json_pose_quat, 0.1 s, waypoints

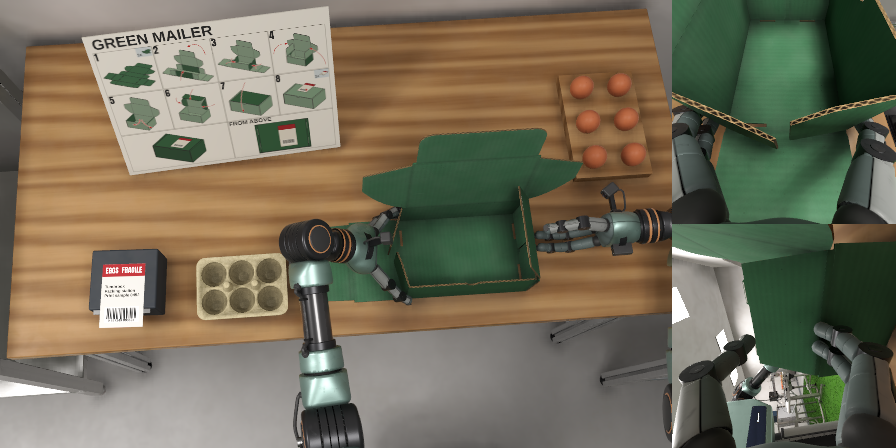R 597 -134 142, 2 99 -11, 0 -11 -99, 64, tips 0 -41 145, 12 41 146, -12 40 146. L 612 104 30, 0 -76 -65, -100 4 -5, 126, tips 0 86 139, 12 -84 139, -12 -81 143. Base. Camera 296 260 1322, 29 -3 -96, -9 -100 0
{"right": {"position": [0.597, -0.134, 0.142], "rotation": [0.667, -0.745, 0.008, -0.009], "gripper": 0.064, "thumb": [0.000, -0.041, 0.145], "index": [0.012, 0.041, 0.146], "middle": [-0.012, 0.040, 0.146]}, "left": {"position": [0.612, 0.104, 0.030], "rotation": [0.284, 0.624, -0.661, 0.304], "gripper": 0.126, "thumb": [0.000, 0.086, 0.139], "index": [0.012, -0.084, 0.139], "middle": [-0.012, -0.081, 0.143]}, "base": [0.000, 0.000, 0.000]}

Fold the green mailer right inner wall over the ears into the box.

{"right": {"position": [0.596, -0.134, 0.120], "rotation": [0.646, -0.764, 0.005, -0.002], "gripper": 0.026, "thumb": [0.000, -0.017, 0.140], "index": [0.012, 0.022, 0.143], "middle": [-0.012, 0.022, 0.143]}, "left": {"position": [0.613, 0.103, 0.029], "rotation": [0.285, 0.623, -0.662, 0.303], "thumb": [0.000, 0.074, 0.144], "index": [0.012, -0.073, 0.144], "middle": [-0.012, -0.072, 0.146]}, "base": [0.000, 0.000, -0.001]}
